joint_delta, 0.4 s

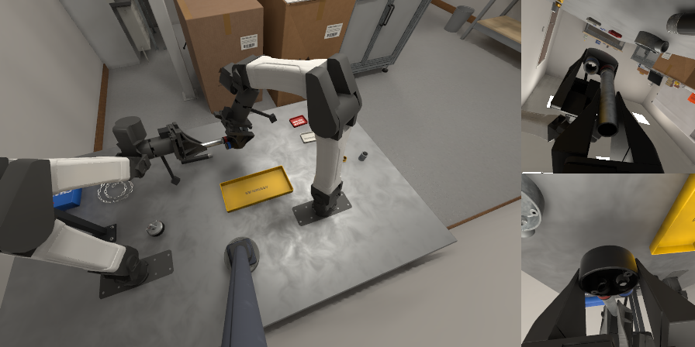R joints 26 15 94 63 59 -72, 364 -98 97, -11 51 -85, -98 -18 1, 64. L joints 23 3 140 -34 35 -1, 355 26 114, 18 -97 -18, 94 23 -24, 19. Camera -96 -22 630, 48 -17 -86, -33 -94 0

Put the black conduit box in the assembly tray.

R500500500501498496490 L537450572461537021490
